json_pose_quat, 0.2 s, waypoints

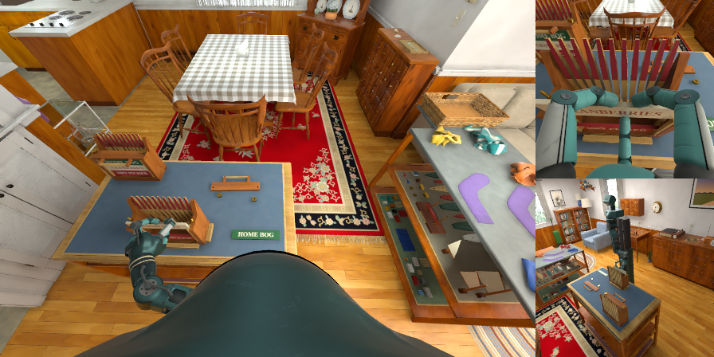R 370 375 1061, 90 3 -43, -19 -87 -46, 35, tips 0 -19 135, 17 10 133, -33 19 143. Base. Camera 103 1 1693, 59 1 -81, 1 -100 0
{"arm": {"position": [0.370, 0.375, 1.061], "rotation": [0.150, -0.821, 0.208, -0.511], "gripper": 0.035, "thumb": [0.000, -0.019, 0.135], "index": [0.017, 0.010, 0.133], "middle": [-0.033, 0.019, 0.143]}, "base": [0.000, 0.000, 0.000]}

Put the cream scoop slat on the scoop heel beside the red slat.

{"arm": {"position": [0.370, 0.374, 1.038], "gripper": 0.020, "thumb": [0.000, -0.017, 0.134], "index": [0.015, 0.008, 0.132], "middle": [-0.022, 0.013, 0.138]}, "base": [0.000, 0.000, 0.001]}
